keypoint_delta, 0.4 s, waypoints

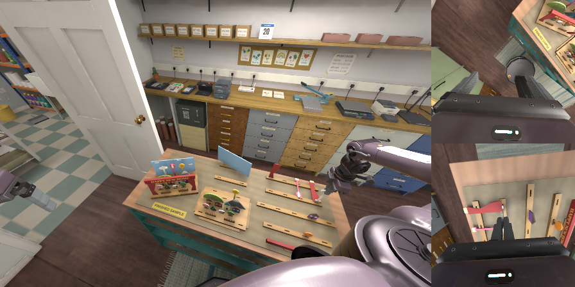R 540 639 371, -1 100 0, -30 0 -96, 3. L -451 345 139, 0 100 0, 93 0 37, 110. Base. Head -22 42. Camera 776, 0 67 75, 100 0 0

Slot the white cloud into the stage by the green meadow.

R459477502498500495501500504 L500500500 B500500500
